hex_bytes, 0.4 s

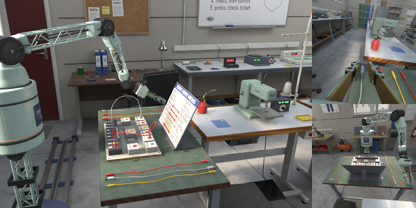R 51 698 2048, 84 50 18, 21 0 -98, 31. Base. Camera 1556, 0 34 94, 100 0 0

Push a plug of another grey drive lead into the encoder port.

7DC8028277FF80B7F6D32800800800
